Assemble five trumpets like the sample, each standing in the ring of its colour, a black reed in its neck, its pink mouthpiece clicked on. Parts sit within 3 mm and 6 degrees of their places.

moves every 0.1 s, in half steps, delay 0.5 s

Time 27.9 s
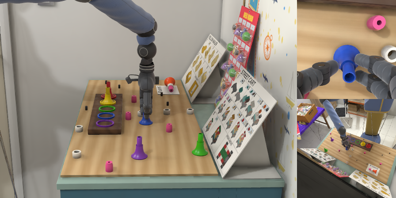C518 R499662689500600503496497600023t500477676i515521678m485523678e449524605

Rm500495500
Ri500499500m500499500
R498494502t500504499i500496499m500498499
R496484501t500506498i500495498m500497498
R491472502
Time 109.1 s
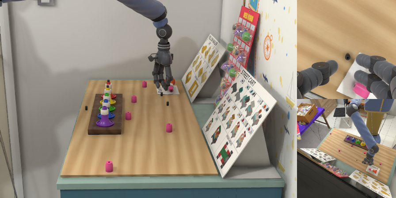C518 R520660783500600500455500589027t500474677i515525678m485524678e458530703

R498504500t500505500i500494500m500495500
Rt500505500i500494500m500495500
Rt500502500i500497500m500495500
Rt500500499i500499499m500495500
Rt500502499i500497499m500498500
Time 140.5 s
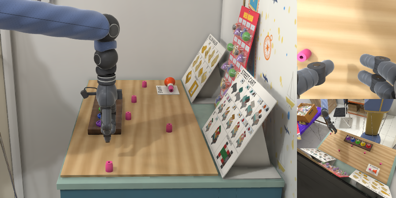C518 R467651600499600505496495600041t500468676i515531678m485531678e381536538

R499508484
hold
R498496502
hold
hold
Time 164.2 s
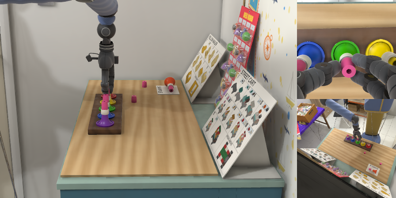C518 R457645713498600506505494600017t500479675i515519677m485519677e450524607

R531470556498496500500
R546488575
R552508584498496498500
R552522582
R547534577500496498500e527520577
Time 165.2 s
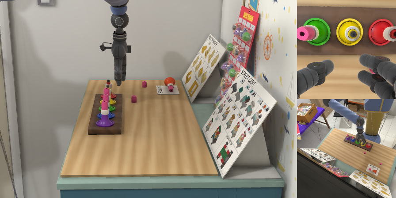C518 R472640737497600505501495600041t500468676i515530678m485531678e458520631

R523534537501498496500
R513526525e504514529
R504512511e501508515
R499502504
hold
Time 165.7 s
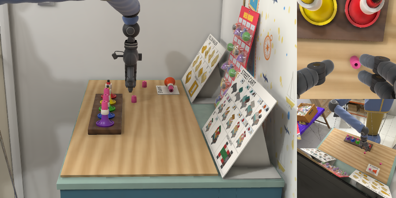C518 R483653754498600505498495600041t500468676i515530678m485531678e462529650

hold
R498512502t500504500i500497500m500496500
R500526502t500505500i500496500m500495500
R500536502498498500500t500505500m500495500
R498534502t500505500i500496500m500495500
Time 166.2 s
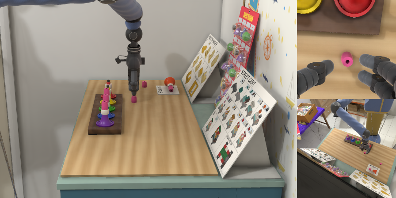C518 R485657757500600505497495600041t500468676i515530678m485531678e463530654

R498526502t500505500i500496500m500495500
R498518502t500505500i500496500m500495500
R498508502t500505500i500496500m500495500
Rt500505500i500496500m500495500
Rt500505500i500496500m500495500
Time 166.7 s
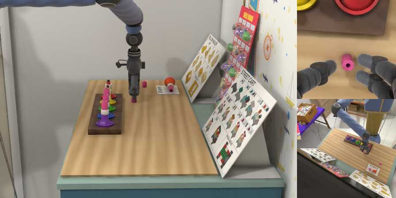C518 R485664757499600504496496600030t500474676i515526678m485525678e463535656

Rt500505500i500496500m500495500
Rt500499500i500496500m500499500
Rt500504498i500497499m500496498
Rt500515493i500491496m500489495
Rt500524489i500485494m500483493
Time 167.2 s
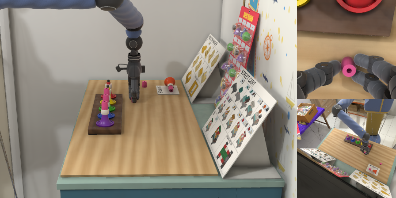C518 R485667757500600505496495600016t500481677i515520678m485518678e463537657

R498496500i500485494
R498484500t500520491i500484494
R496468501
R491450502e499472496
R484436501t500521490i500483493m500483493e498462491
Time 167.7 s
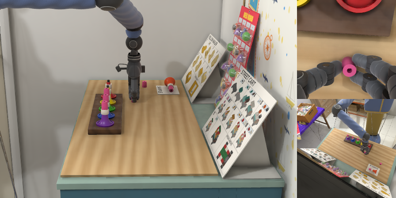C518 R485667757500600505496495600010t500484675i515518677m485516677e463537657

R465426503t500523488i500481492m500481492e495456483
R446420503500500500500e494462478
R436418501e494462480
R434420503t500523489e493456482
R432440502500500502500e494466489
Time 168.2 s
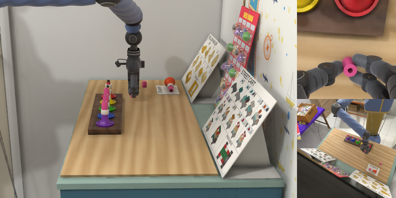C518 R484657757500600505496495600010t500485675i515518677m485515677e463531655

R434458505e494464499
R444476503e492454507
R456486503e495468505
R471494502e498488498
R483498503
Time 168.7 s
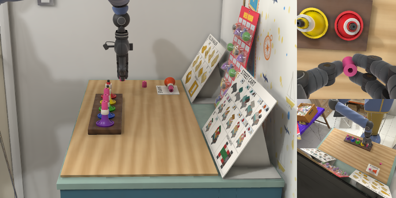C518 R468638757501600506496494600009t500485675i515518677m485515677e461519650

R492500500
hold
hold
hold
R487506503502500500500
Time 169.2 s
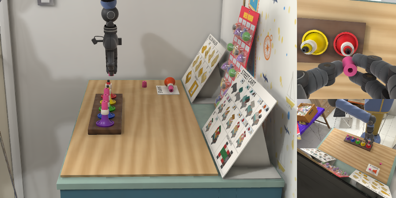C518 R458635757500600505496495600009t500485675i515518677m485515677e460512651

R479516504504500503500
R484522501
R494522501502500500500
R498520502
R498514502
R498512502
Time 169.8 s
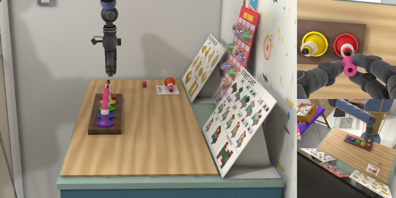C518 R457636757499600506496494600009t500485675i515518677m485515677e460514650

R496514501
R496514501
R498514502
R498518502
R498520502
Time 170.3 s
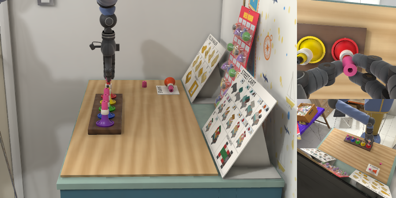C518 R456642757499600507496493600009t500485675i515518677m485514677e461518650

R498522502e502514509
R498520502e502510502
R498510502
R498498502
R500498502
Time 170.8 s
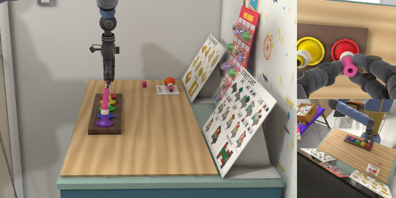C518 R455645757499600508496492600009t500485675i515518677m485514677e461521650

R498498502
hold
hold
hold
Rt500518492i500486495m500486495
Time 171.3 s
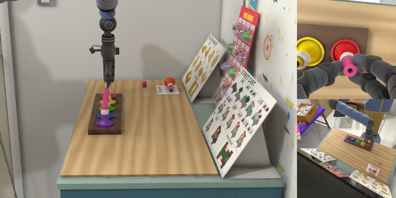C518 R456645757499600508496492600009t500484675i515518677m485514677e461520651

R498498502t500506498i500495499m500495499
R498496502t500499500i500501500m500501500
R498496502t500498500i500502500m500502500
R498496502t500497499i500503499m500503499
R498492502t500497500i500504500m500504500
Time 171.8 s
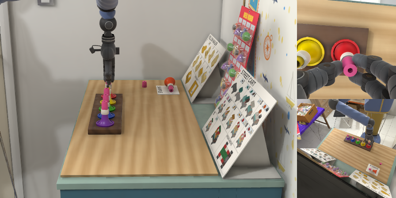C518 R455645757499600507496493600010t500484676i515519677m485515677e461520651

R498478502t500486500i500513500m500514500
R499462504t500488501i500511501m500513501
R508454520i500505501
R522458541e499472533
R541478566498500500500t500499500i500499500e503484562
R554500585t500499500
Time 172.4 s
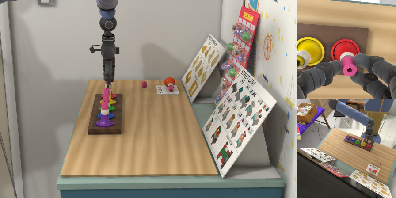C518 R456644757499600507496493600020t500479676i515523677m485519677e461518650

R558520592
R557528590498502498500
R557532588
R557530589e496526597
R557532589
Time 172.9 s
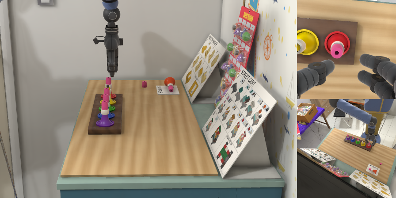C518 R462636767499600507496493600040t500468676i515531678m485531678e461514663

R557532589501500496500
R557534588
R555532587499500496500
R551530580
R541528568e473536592
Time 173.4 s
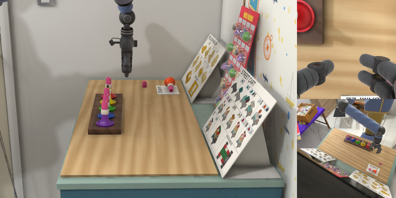C518 R478644791498600506497494600040t500468676i515531678m485531678e460521689

R533524550e474532574
R520518533e481526551
R509512514
hold
hold
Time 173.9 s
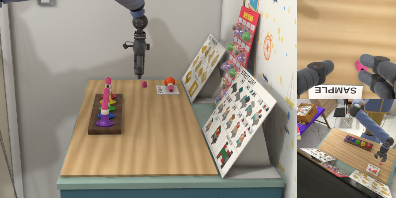C518 R493653814499600505497495600040t500468676i515531678m485531678e454531716

hold
R497514504t500504500i500496500m500496500
R497528504500498500500t500505500i500495500m500495500
R495538503t500505500i500495500
R498536502t500505500i500495500m500495500
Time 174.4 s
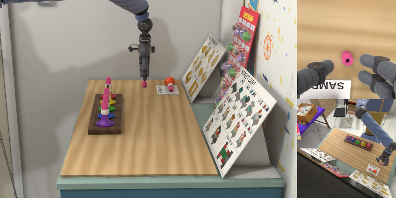C518 R497657820500600505497495600040t500468676i515531678m485531678e452533722

R498530502t500505500i500495500m500495500
R498518500t500505500i500495500m500495500
R496508499t500505500i500495500m500495500
Rt500504500i500495500m500495500
Rt500504500i500495500m500495500
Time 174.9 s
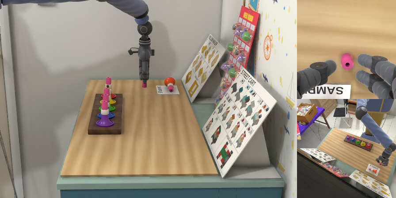C518 R497663820500600505496495600031t500473676i515526678m485526678e451539724

Rt500504500i500495500m500495500
Rt500499500i500499500m500500499
Rt500509496i500493497m500493497
Rt500519491i500486494m500486494
Rt500526487i500481491m500480492
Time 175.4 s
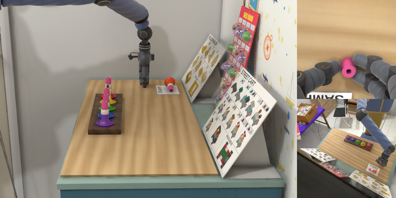C518 R497667820500600505496495600016t500480676i515518678m485519678e451541724

Ri500481492
R496484499t500523489
R495470495
R488460477
R476458458
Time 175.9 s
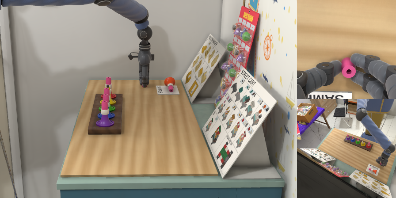C518 R497667820500600505496495600011t500483675i515516677m485516677e451541724

R469456434e526458422
R462458419
R459460414
R457460413
R457460413
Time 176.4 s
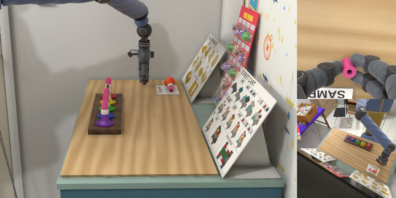C518 R495661817500600505496495600010t500484675i515515677m485516677e454535716

R457462413e511472410
R457460413e506468411
R457458413e502470411
R457460413e500476412
R457462413e496476411
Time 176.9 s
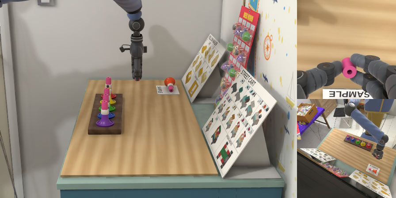C518 R486651795501600506496494600010t500484675i515515677m485516677e461524689

R457464413e493474409
R457466413
R455476411
R456486409
R460492418e485494417
